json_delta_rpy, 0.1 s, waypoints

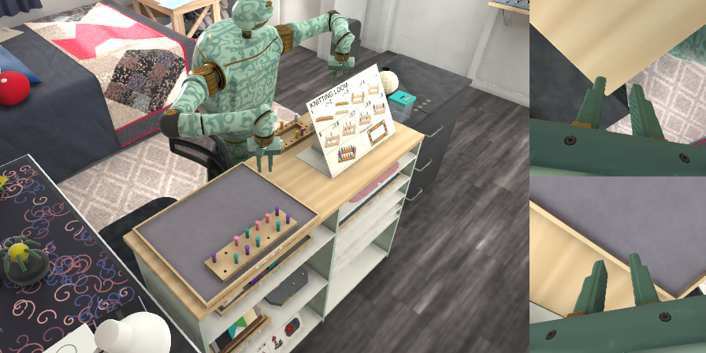R 464 -325 91, 2 -2 -100, -73 -68 -1, 26. L 358 331 101, -1 0 -100, -86 -50 0, 28. Base. Camera 1181 -1167 1050, -48 56 -67, 77 64 -2

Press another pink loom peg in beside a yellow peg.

{"right": {"position": {"x": 40.3, "y": -98.1, "z": -2.6}, "rotation": {"roll": -0.6, "pitch": -0.2, "yaw": -0.7}}, "left": {"rotation": {"roll": -0.1, "pitch": 0.1, "yaw": -0.5}}}
